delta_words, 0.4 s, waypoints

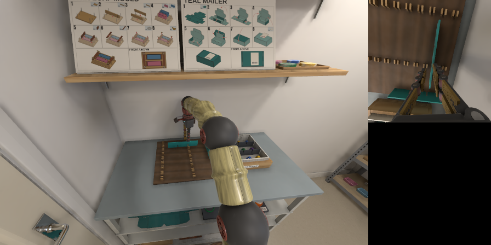R 27 608 699, 0 100 -1, -28 1 96, 19. Base. Camera 706, 0 56 83, 100 0 0

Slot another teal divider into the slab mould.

R left 37 down 4 away 7 cw 10 tipleft 1 B500500500
